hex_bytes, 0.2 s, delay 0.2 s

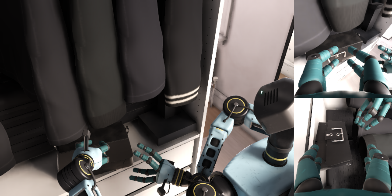R -28 838 743, -94 -13 31, 13 -99 -4, 112, tips 19 -66 131, 19 66 131, -19 66 131, -19 -66 131. L -160 740 712, 7 48 88, 100 0 -8, 21, tips 19 19 131, 19 -19 131, -19 -19 131, -19 19 131. Camera 956, 1 60 80, 100 -1 0

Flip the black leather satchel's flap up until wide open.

7CB7D48897FD7C77E10008008008008008008008008008008008008008C47E599D7F37DD7FAF288007DC8008008288008008288008007D7800
